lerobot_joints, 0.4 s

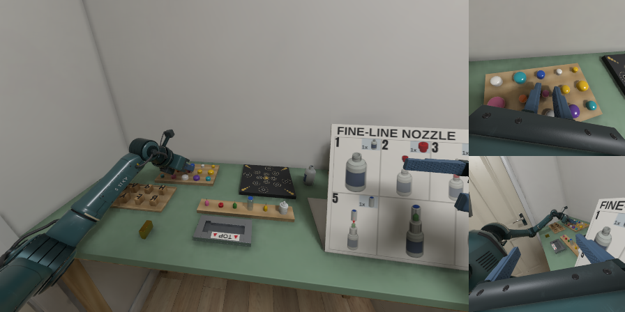R joints 31 37 17 111 -57 90 -25, 388 -229 1062, 12 99 -7, 99 -12 -12, 110. L joints 48 39 -25 82 -128 67 -3, 664 314 855, 71 -23 -67, -31 -95 0, 24. Torso joints 255. Base. Camera 119 18 1212, 87 18 -46, 20 -98 0
{"right_j1.pos": 30.7, "right_j2.pos": 37.3, "right_j3.pos": 17.2, "right_j4.pos": 111.1, "right_j5.pos": -57.2, "right_j6.pos": 89.9, "right_j7.pos": -25.4, "right_grip.pos": 100, "left_j1.pos": 48.2, "left_j2.pos": 39.0, "left_j3.pos": -24.7, "left_j4.pos": 81.9, "left_j5.pos": -127.7, "left_j6.pos": 67.2, "left_j7.pos": -2.9, "left_grip.pos": 22, "t1.pos": 255.2, "forward.pos": 0.0, "left.pos": 0.0, "turn_left.pos": 0.0}

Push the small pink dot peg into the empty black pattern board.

{"right_j1.pos": 30.7, "right_j2.pos": 37.3, "right_j3.pos": 17.2, "right_j4.pos": 111.1, "right_j5.pos": -57.2, "right_j6.pos": 89.9, "right_j7.pos": -25.4, "right_grip.pos": 100, "left_j1.pos": 47.5, "left_j2.pos": 39.0, "left_j3.pos": -24.8, "left_j4.pos": 81.7, "left_j5.pos": -127.9, "left_j6.pos": 66.4, "left_j7.pos": -3.1, "left_grip.pos": 22, "t1.pos": 255.2, "forward.pos": -0.2, "left.pos": 0.1, "turn_left.pos": 0.0}
